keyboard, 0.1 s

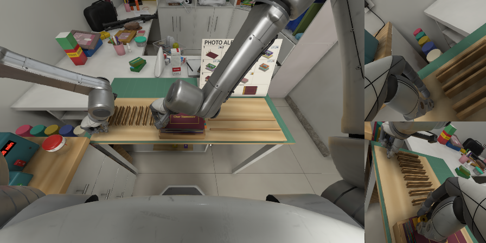R -85 426 293, -1 100 -2, -70 1 72, 8, tips 16 38 134, 26 62 135, 6 61 135, -11 45 63. L -386 514 305, 0 100 0, 100 0 0, 0, tips 17 -41 133, 18 -62 134, 7 -47 79, -11 -44 69. Base. Head 0 55. Camera 538, 0 82 57, 100 0 0

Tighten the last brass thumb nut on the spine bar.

R> e13 x8 L> z3
